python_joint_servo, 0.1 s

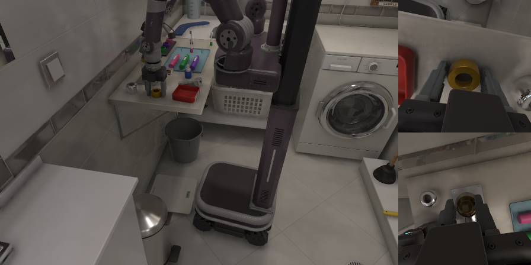R joints -29 9 49 82 -41 18 62, 498 6 1018, 48 4 -88, 9 -100 0, 34. L joints -10 29 41 95 0 15 106, 400 126 872, 0 0 -100, 99 10 0, 59. Torso joints 765. Base. Camera -89 1100 1491, 23 -76 -62, -96 -29 1
right.servo_j([-0.513, 0.155, 0.852, 1.437, -0.722, 0.310, 1.076])
right.gripper.move(0.034)
left.servo_j([-0.183, 0.509, 0.715, 1.650, 0.008, 0.266, 1.847])
left.gripper.move(0.059)
torso.move(0.765)
base.move(0.000, 0.000, 0.000)

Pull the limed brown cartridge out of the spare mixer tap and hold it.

right.servo_j([-0.512, 0.151, 0.860, 1.435, -0.731, 0.307, 1.084])
left.servo_j([-0.184, 0.506, 0.714, 1.652, 0.013, 0.267, 1.843])
